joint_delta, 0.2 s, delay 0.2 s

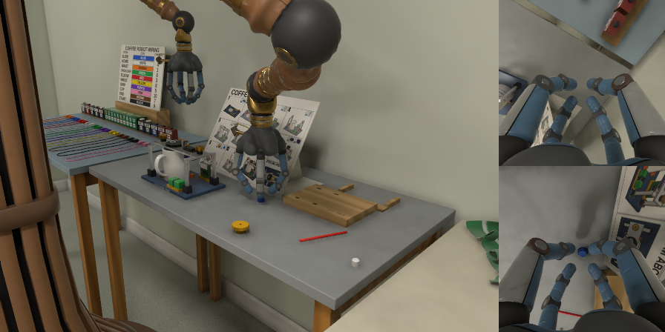R joints 70 59 -124 113 47 -76 105, 478 -258 41, 0 0 -100, 69 -72 0, 40, tips 0 -30 179, 30 0 179, 0 30 179, -30 0 179. L joints 49 97 -125 104 88 -55 -53, 637 311 208, 0 1 -100, 28 96 1, 32, tips 0 26 179, 25 0 179, 0 -26 179, -25 0 178. Torso joints 525. Base. Camera -281 -1000 452, 66 68 -31, 72 -69 1

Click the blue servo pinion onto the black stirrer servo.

R498486494475491513495489t500506500i495500500m500494500r505500500 L500500500500500500500501t500500500i500500500m500500500r500500500 B500500500
